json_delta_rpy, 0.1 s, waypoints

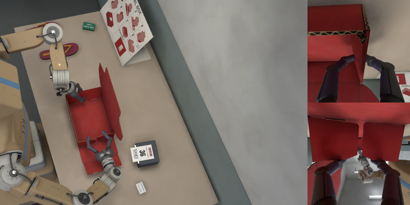R 417 -128 89, -9 97 -21, -100 -9 -1, 62, tips 0 -40 146, 0 39 146. L 412 127 52, 47 -2 -88, 1 100 -2, 16, tips 0 17 144, 0 -15 144. Base. Camera 234 -586 1760, 29 30 -91, 93 -32 19

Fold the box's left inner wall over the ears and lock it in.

{"right": {"position": {"x": 0.2, "y": -0.6, "z": -5.5}, "rotation": {"roll": -0.1, "pitch": 1.1, "yaw": -0.5}, "grip": 0.52, "thumb": {"thumb_x": 0.0, "thumb_y": -0.4, "thumb_z": -0.6}, "index": {"index_x": 0.0, "index_y": 1.5, "index_z": 0.1}}, "left": {"position": {"x": -3.5, "y": 4.2, "z": -14.4}, "rotation": {"roll": 2.5, "pitch": -6.2, "yaw": 1.1}, "grip": 0.01, "thumb": {"thumb_x": 0.0, "thumb_y": -7.2, "thumb_z": -2.4}, "index": {"index_x": 0.0, "index_y": 9.9, "index_z": -2.6}}, "base": {"forward": 0.7, "left": 0.0, "turn_left": 0.0}}
